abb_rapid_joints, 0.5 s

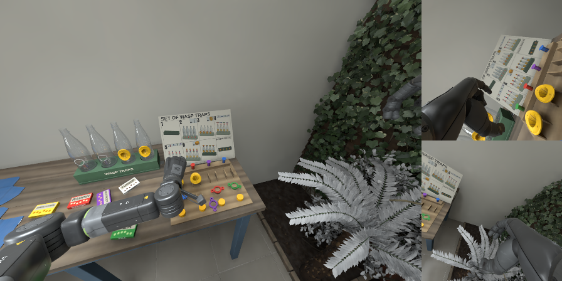R joints 126 79 -79 102 89 -100 26, 377 -441 481, 0 0 -100, 100 -8 0, 52, tips 15 13 124, 24 80 125, 7 80 125, -10 40 66, -21 39 59. L joints 50 36 -74 119 -17 -86 54, 516 147 175, 59 38 -71, -81 25 -53, 49, tips 15 -3 124, 15 -91 126, 6 -43 74, -10 -40 66, -22 -39 60. Torso joints 356. Base. Head 0 36. Camera 82 -2 644, 81 0 -59, 0 -100 0
T_ROB_R: MoveAbsJ [126.2,79.3,-79.4,101.7,89.0,-100.5,25.9], vmax, fine, tool0;
T_ROB_R: g_MoveTo 51.8;
T_ROB_R: Set_thumb [15.4,13.3,124.3];
T_ROB_R: Set_index [24.2,80.2,125.2];
T_ROB_R: Set_middle [6.7,80.1,125.2];
T_ROB_R: Set_ring [-9.8,40.4,66.1];
T_ROB_R: Set_little [-21.0,39.4,59.3];
T_ROB_L: MoveAbsJ [50.0,36.5,-73.8,118.6,-17.4,-86.4,54.3], vmax, fine, tool0;
T_ROB_L: g_MoveTo 49.1;
T_ROB_L: Set_thumb [14.9,-2.7,124.0];
T_ROB_L: Set_index [15.3,-90.5,125.5];
T_ROB_L: Set_middle [6.5,-43.0,74.5];
T_ROB_L: Set_ring [-9.7,-40.2,65.9];
T_ROB_L: Set_little [-21.5,-39.0,59.5];
Set_torso [356.1];
Set_base [0.0,0.0,0.0];
Set_head [0.1,35.9];

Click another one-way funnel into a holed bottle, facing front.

T_ROB_R: g_MoveTo 51.7;
T_ROB_R: Set_thumb [15.5,13.4,124.3];
T_ROB_R: Set_index [24.2,80.3,125.2];
T_ROB_R: Set_ring [-9.8,40.4,66.3];
T_ROB_R: Set_little [-21.4,39.4,58.6];
T_ROB_L: MoveAbsJ [54.9,35.0,-81.4,109.5,-11.0,-70.9,41.7], vmax, fine, tool0;
T_ROB_L: g_MoveTo 48.9;
T_ROB_L: Set_thumb [14.9,-2.8,124.0];
T_ROB_L: Set_index [15.3,-90.7,125.5];
T_ROB_L: Set_middle [6.5,-43.0,74.6];
T_ROB_L: Set_ring [-9.8,-40.2,65.7];
T_ROB_L: Set_little [-21.1,-38.9,59.4];
Set_base [0.1,0.0,0.0];
Set_head [0.2,36.0];
